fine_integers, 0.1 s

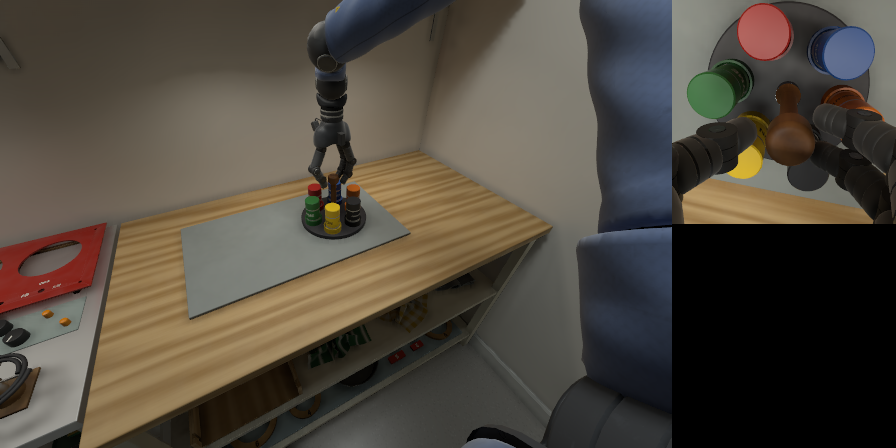R 815 -230 1026, -1 1 -100, 34 -94 -1, 40, tips 0 -32 177, 15 30 178, -15 30 178. Base. Camera 138 -31 1434, 73 -23 -64, -30 -95 0
81491,-23015,102550,-30872,-5400,78,3956,0,-3164,17671,1517,3037,17834,-1517,3047,17838,0,0,0

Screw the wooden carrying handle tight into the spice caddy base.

81404,-23065,102498,-29023,-11828,110,3899,0,-3160,17677,1517,3026,17840,-1517,3037,17844,-3,-1,1
